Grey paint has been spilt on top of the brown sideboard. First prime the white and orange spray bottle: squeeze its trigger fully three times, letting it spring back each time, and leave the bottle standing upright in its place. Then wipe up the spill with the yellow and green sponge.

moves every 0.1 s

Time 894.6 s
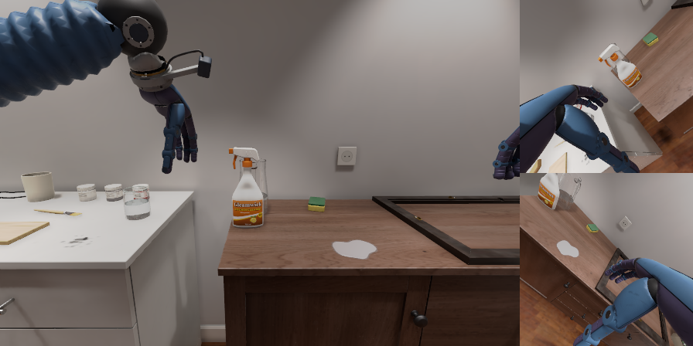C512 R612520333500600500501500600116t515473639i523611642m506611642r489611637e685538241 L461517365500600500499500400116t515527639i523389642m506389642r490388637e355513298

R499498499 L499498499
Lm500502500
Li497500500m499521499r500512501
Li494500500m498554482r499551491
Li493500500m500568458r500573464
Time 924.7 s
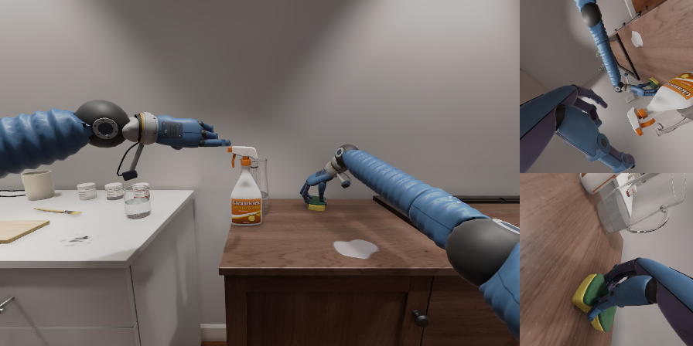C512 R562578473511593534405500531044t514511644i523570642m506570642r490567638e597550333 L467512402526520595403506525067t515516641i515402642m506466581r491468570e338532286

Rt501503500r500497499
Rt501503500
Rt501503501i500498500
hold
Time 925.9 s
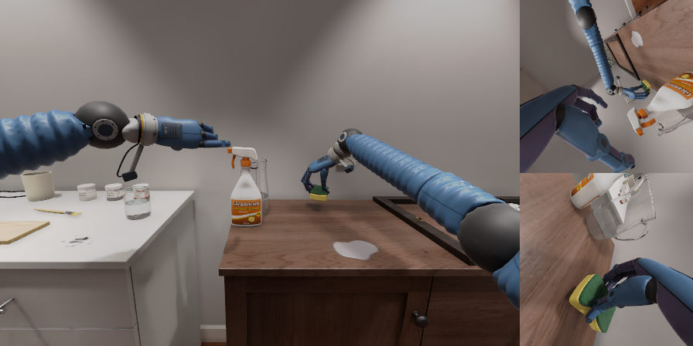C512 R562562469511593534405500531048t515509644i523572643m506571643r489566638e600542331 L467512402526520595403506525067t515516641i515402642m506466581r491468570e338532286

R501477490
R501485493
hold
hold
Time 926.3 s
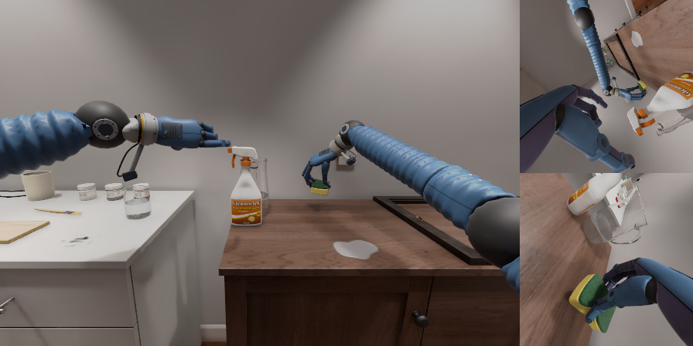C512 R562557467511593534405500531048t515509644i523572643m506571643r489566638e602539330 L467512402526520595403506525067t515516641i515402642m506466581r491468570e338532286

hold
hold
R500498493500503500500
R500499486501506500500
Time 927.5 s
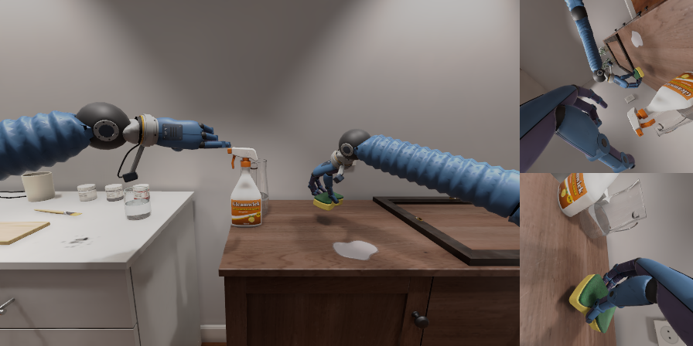C512 R561561438525592531433493574048t515509644i523572643m506571643r489566638e637539312 L467513402526520594403506525067t515516641i515402642m506466581r491468570e338532287

R499502465501518502500
R498501464501518502500
R499503464501518502500
R499503465502518502500
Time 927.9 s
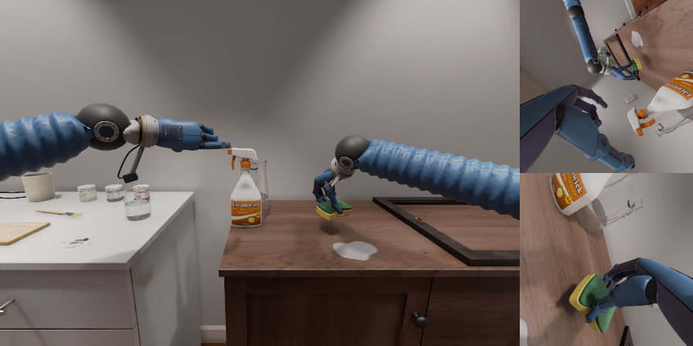C512 R560563423530592526456489589048t515509644i523572643m506571643r489566638e644537306 L467513402526520594403506525067t515516641i515402642m506466581r491468570e338532287

R499503462502518501500e507496494
R498505457501518501500e506496494
R498506453501518501500e506497494
R499507450501517501500e506498494
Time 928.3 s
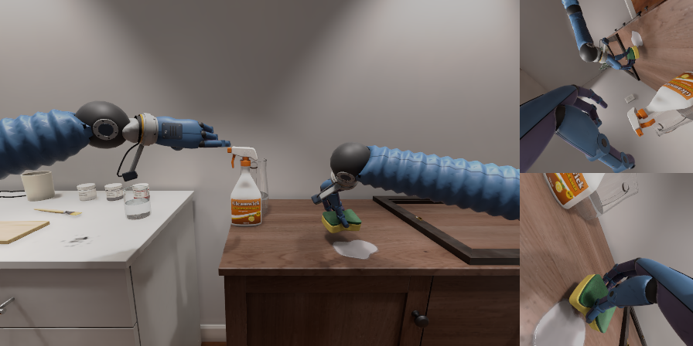C512 R560566403534592520482485597048t515509644i523572643m506571643r489566638e648534301 L467512402526520595403506525067t515516641i515402642m506466581r491468570e338532287

R499509449501516501500e505499495
R499513452500514501500e504503497
R499517464500510501500e503506499
R500521476499505500500e502509501
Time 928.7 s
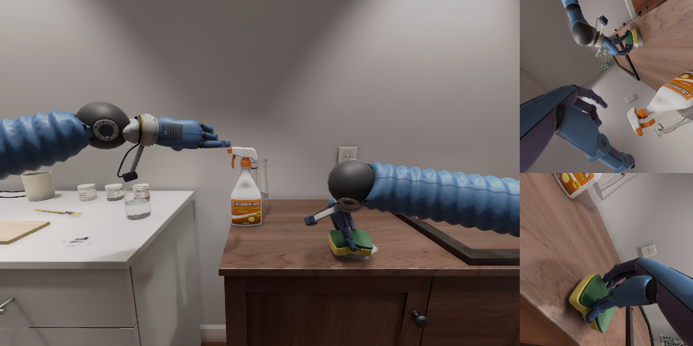C512 R559571387535592516499483599048t515509644i523572643m506571643r489566638e652535299 L467512402526520594403506525067t515516641i515402642m506466581r491468570e338532287

R500518487e500508502
R500514495499501500500
R500508499
R500505499
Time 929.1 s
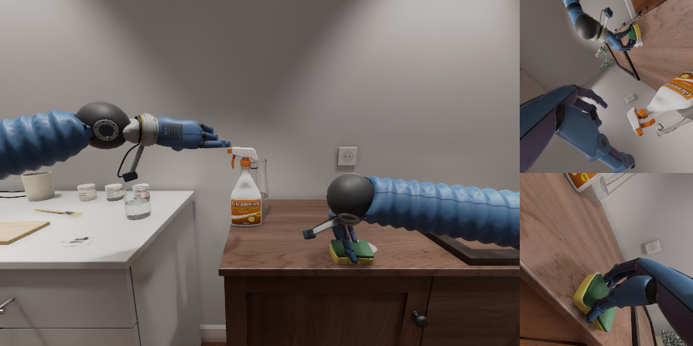C512 R559578384536592515501484599048t514509644i524573643m506571643r489566638e652537299 L467512402526520595403506525067t515516641i515402642m506466581r491468570e338532287

R501503499
hold
hold
hold
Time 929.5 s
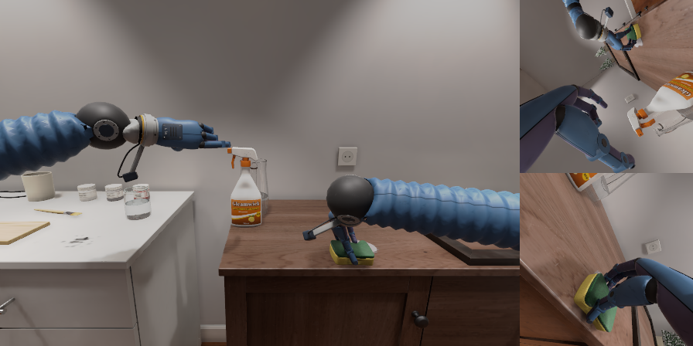C512 R559579384536592514501484599048t514509644i524573643m506571643r489566638e652538299 L467512402526520595403506525067t515516641i515402642m506466581r491468570e338532287

hold
R500500502
R500500506
R501500510
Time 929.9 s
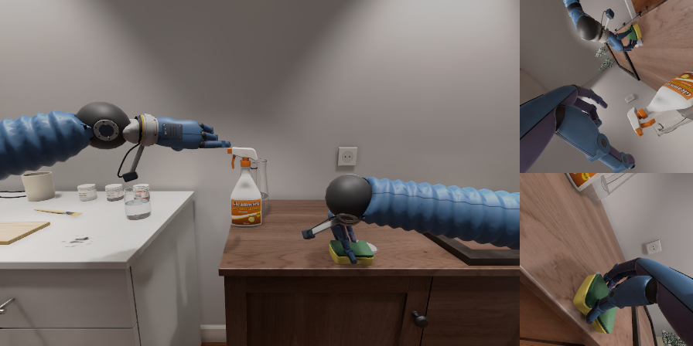C512 R559579386536592514501484599049t514508644i523572643m506571643r489566638e652538299 L467512402526520595403506525067t515516641i515402642m506466581r491468570e338532287

R501500513
R500500515
R500500516
R501500515e494502506
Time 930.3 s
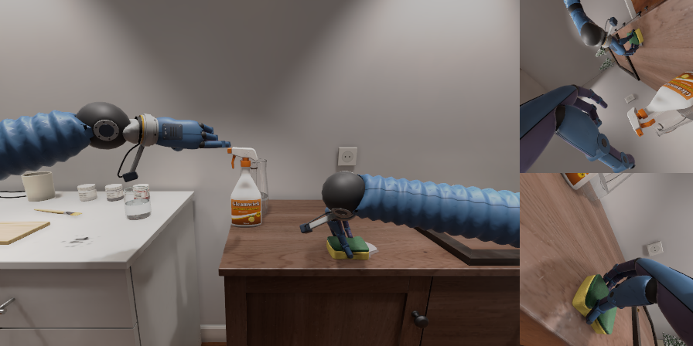C512 R559579392536592514501485599049t514508644i523572643m506571643r489566638e650538301 L467512402526520595403506525067t515516641i515402642m506466581r491468570e338532287

R501500515e495500505
R501500515
R501501515
R501500515
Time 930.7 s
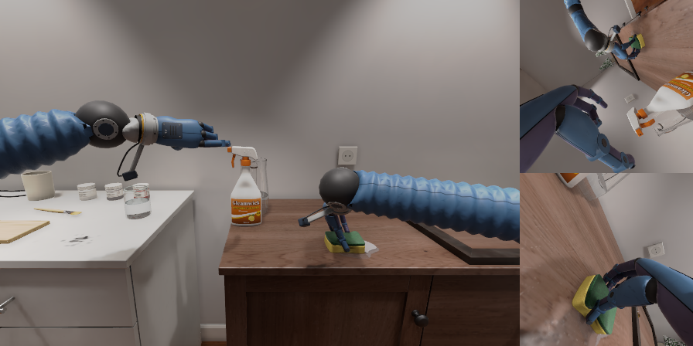C512 R559578398536592514501485599049t514507644i523572642m506571643r489566638e648538303 L467512402526520595403506525067t515516641i515402642m506466581r491468570e338532287

R501500515
R501498514500500500500
R501496513498500500500
R500492512496499500500
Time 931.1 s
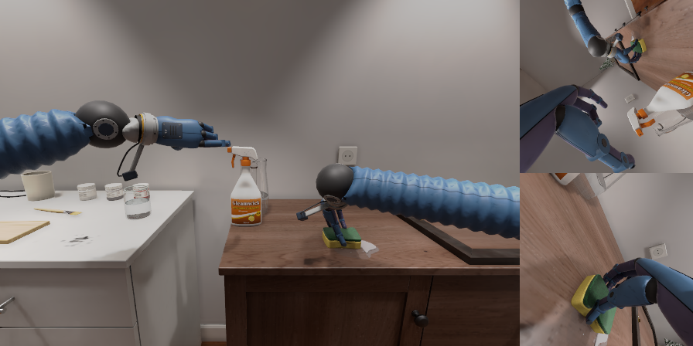C512 R559577404536593511501488599049t514507644i523572642m506571643r489566638e645538305 L467512402526520595403506525067t515516641i515402642m506466581r491468570e338532287

R500490513494499500500e487494509
R500492518492500500500
R501497522492500500500
R500506517495500500500
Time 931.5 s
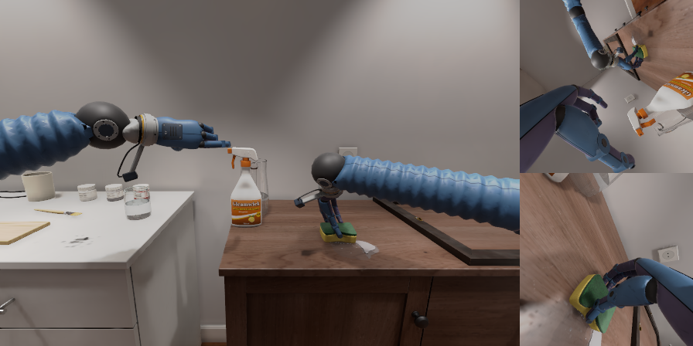C512 R560576412536593501501499600048t515508644i523572643m506571643r489566638e639536310 L467512402526520595403506525067t515516641i515402642m506466581r491468570e338532287

R501510508498500500500
R501507501
R501504498
R501503498
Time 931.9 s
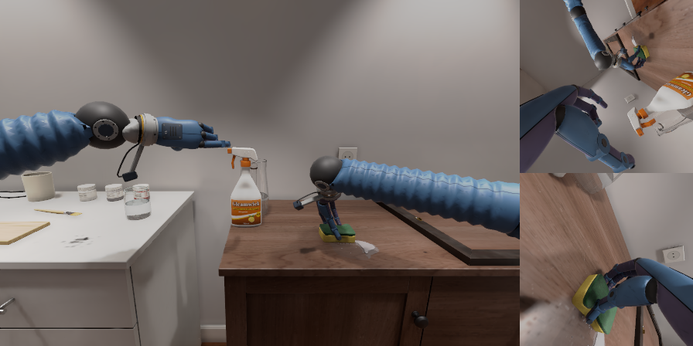C512 R559579413536593500501500600048t514508644i523572642m506571643r489566638e637538312 L467512402526520595403506525067t515516641i515402642m506466581r491468570e338532287

hold
R500502498
R499501497
R497501497
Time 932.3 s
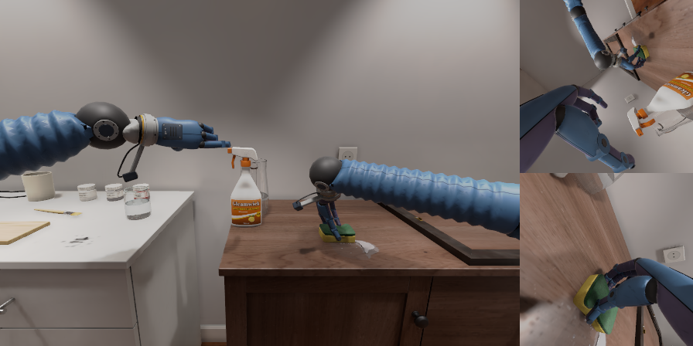C512 R559579412536593500501500600048t514508644i523572642m506571643r489566638e637538311 L467512402526520595403506525067t515516641i515402642m506466581r491468570e338532287

R495501497
R493501497
R492500496e494499504
R492500495
